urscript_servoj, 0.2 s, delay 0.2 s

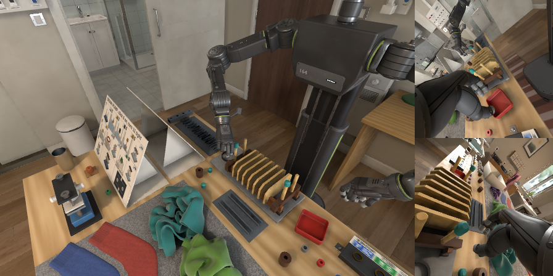R joints 63 43 -85 99 71 -41 -9, 489 -82 138, 8 0 -100, 44 90 4, 28, tips 12 19 105, 20 60 106, 5 59 105, -9 34 54, -18 32 49. L joints 97 85 -119 107 122 -53 -74, 369 340 187, 1 1 -100, -22 98 1, 29, tips 13 -19 104, 20 -60 105, 5 -60 105, -8 -34 55, -18 -33 50. Torso joints 815. Base. Camera 917 368 734, -46 -61 -65, -79 61 -2
servoj([1.0916, 0.7549, -1.4764, 1.7304, 1.2369, -0.7218, -0.1620]) # right
rq_move(166) # right
set_thumb([0.012, 0.019, 0.105]) # right
set_index([0.020, 0.060, 0.106]) # right
set_middle([0.005, 0.059, 0.105]) # right
set_ring([-0.009, 0.034, 0.054]) # right
set_little([-0.018, 0.032, 0.049]) # right
servoj([1.6951, 1.4888, -2.0831, 1.8710, 2.1210, -0.9165, -1.2854]) # left
rq_move(165) # left
set_thumb([0.013, -0.019, 0.104]) # left
set_index([0.020, -0.060, 0.105]) # left
set_middle([0.005, -0.060, 0.105]) # left
set_ring([-0.008, -0.034, 0.055]) # left
set_little([-0.018, -0.033, 0.050]) # left
set_torso([0.815])
set_base([0.000, 0.000, 0.0000])

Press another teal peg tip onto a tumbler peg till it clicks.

servoj([1.0081, 0.6352, -1.4248, 1.5288, 0.9609, -0.7085, 0.2204]) # right
set_middle([0.006, 0.059, 0.105]) # right
set_ring([-0.009, 0.034, 0.056]) # right
set_little([-0.018, 0.033, 0.050]) # right
servoj([1.6945, 1.4886, -2.0834, 1.8705, 2.1223, -0.9158, -1.2868]) # left
rq_move(164) # left
set_ring([-0.008, -0.034, 0.054]) # left
set_little([-0.018, -0.033, 0.049]) # left
set_base([0.000, 0.000, -0.0001])
